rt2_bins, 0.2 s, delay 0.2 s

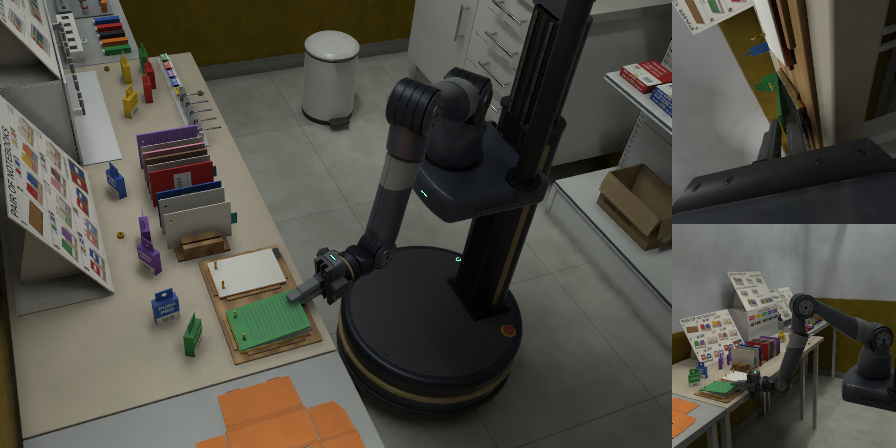R 601 320 37, 96 27 -12, -13 0 -99, 11. Base. Camera 961 1247 1182, -31 -66 -68, -93 37 7

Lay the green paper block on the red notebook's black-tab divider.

0 121 128 128 128 128 128 210 128 128 128
